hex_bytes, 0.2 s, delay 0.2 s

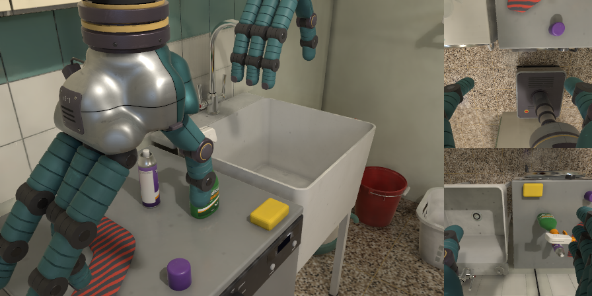R 131 223 849, 0 100 0, -62 0 -78, 202, tips 0 -119 232, 37 116 235, 0 116 235, -37 116 235. L -100 317 403, -3 100 3, 64 0 77, 170, tips 0 103 233, 37 -164 206, 0 -96 235, -37 -164 206. Camera 591, 0 46 89, 100 1 0

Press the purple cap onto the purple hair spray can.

8008008008008008000008008008008008008008008008008008008008AB90A8B77F28CE83C4978007C47FF800800800800853800800800800
